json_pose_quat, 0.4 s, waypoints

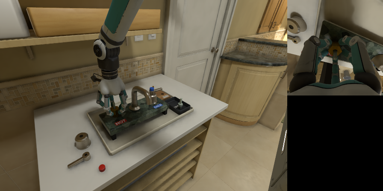R 646 82 110, 0 0 -100, -66 -75 0, 42, tips 0 -29 147, 28 -9 147, 17 23 147, -17 24 146, -28 -9 147. Base. Camera 205 346 469, 61 -61 -51, -71 -71 0
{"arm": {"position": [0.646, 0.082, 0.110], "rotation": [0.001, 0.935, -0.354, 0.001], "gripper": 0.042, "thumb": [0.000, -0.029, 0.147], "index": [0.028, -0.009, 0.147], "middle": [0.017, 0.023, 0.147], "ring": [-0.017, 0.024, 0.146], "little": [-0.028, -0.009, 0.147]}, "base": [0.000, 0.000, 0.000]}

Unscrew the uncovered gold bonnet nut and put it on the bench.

{"arm": {"position": [0.646, 0.081, 0.110], "rotation": [0.002, 0.962, -0.275, 0.000], "gripper": 0.028, "thumb": [0.000, -0.023, 0.147], "index": [0.023, -0.007, 0.147], "middle": [0.013, 0.018, 0.147], "ring": [-0.014, 0.019, 0.146], "little": [-0.020, -0.006, 0.147]}, "base": [-0.001, 0.000, 0.000]}
